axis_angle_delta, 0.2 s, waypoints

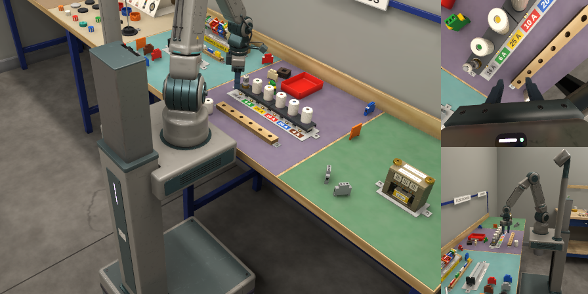R 392 126 119, 1 0 -100, -68 -73 -1, 47. Base. Camera -620 -948 968, 52 59 -62, 77 -64 3

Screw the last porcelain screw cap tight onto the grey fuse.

position: -2.9 2.0 -0.1; rotation: -0.02 0.01 1.00 26.5
base: 0.0 0.0 0.0
